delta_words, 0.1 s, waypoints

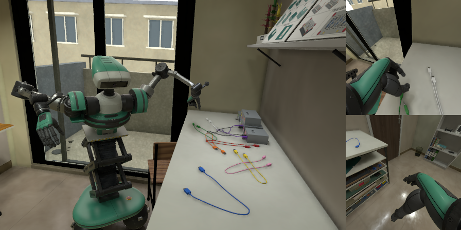R -516 451 1017, 46 88 10, 20 1 -98, 96, tips 15 -12 123, 21 106 124, 4 106 125, -13 107 122, -28 104 102. L 207 431 1660, 40 89 24, 52 -1 -86, 12, tips 15 -28 124, 15 -66 126, 6 -44 74, -10 -40 66, -21 -40 59. Base. Camera 568, 2 29 96, 100 -5 0

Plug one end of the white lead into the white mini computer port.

R up 1 L left 1 tipnear 1 open 1t500500500i500500500m500500500r500500500l499500500 B496516500
